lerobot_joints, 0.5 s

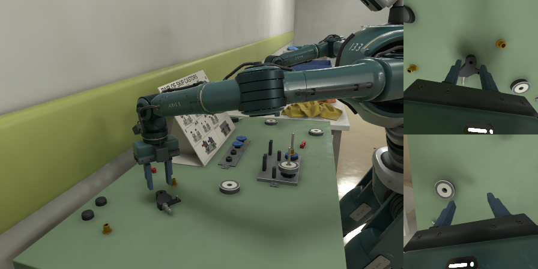R joints 100 76 -109 117 -91 82 11, 375 -348 933, -3 -1 -100, -50 86 1, 73. L joints 91 38 -106 60 98 -77 -20, 585 320 903, 0 0 -100, -66 -75 0, 43. Torso joints 405. Base. Camera 213 946 1290, 34 -88 -34, -94 -35 -4
{"right_j1.pos": 99.8, "right_j2.pos": 75.7, "right_j3.pos": -108.7, "right_j4.pos": 116.9, "right_j5.pos": -91.4, "right_j6.pos": 82.5, "right_j7.pos": 10.6, "right_grip.pos": 67, "left_j1.pos": 90.6, "left_j2.pos": 38.4, "left_j3.pos": -106.0, "left_j4.pos": 60.5, "left_j5.pos": 98.1, "left_j6.pos": -76.8, "left_j7.pos": -20.2, "left_grip.pos": 39, "t1.pos": 404.6, "forward.pos": 0.0, "left.pos": 0.0, "turn_left.pos": 0.0}

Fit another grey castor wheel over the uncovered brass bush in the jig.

{"right_j1.pos": 95.3, "right_j2.pos": 80.0, "right_j3.pos": -109.1, "right_j4.pos": 105.7, "right_j5.pos": -93.1, "right_j6.pos": 76.9, "right_j7.pos": -4.3, "right_grip.pos": 67, "left_j1.pos": 90.6, "left_j2.pos": 38.4, "left_j3.pos": -106.0, "left_j4.pos": 60.5, "left_j5.pos": 98.0, "left_j6.pos": -76.8, "left_j7.pos": -20.2, "left_grip.pos": 39, "t1.pos": 404.6, "forward.pos": -0.2, "left.pos": -0.1, "turn_left.pos": 0.0}
